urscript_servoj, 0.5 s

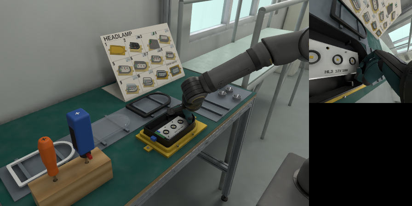R joints 15 27 43 106 -65 66 99, 491 57 22, -12 -13 -98, 73 -68 0, 0, tips 14 32 90, 15 49 91, 6 37 54. Torso joints 419. Base. Camera 114 643 507, 59 -63 -51, -73 -69 1
servoj([0.2673, 0.4753, 0.7572, 1.8461, -1.1309, 1.1486, 1.7237])
rq_move(255)
set_thumb([0.014, 0.032, 0.090])
set_index([0.015, 0.049, 0.091])
set_middle([0.006, 0.037, 0.054])
set_torso([0.419])
set_base([0.000, 0.000, 0.0000])

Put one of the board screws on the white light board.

servoj([0.2724, 0.4593, 0.7592, 1.8685, -1.1259, 1.1397, 1.7310])
set_thumb([0.015, 0.035, 0.089])
set_index([0.016, 0.046, 0.089])
set_middle([0.006, 0.038, 0.054])
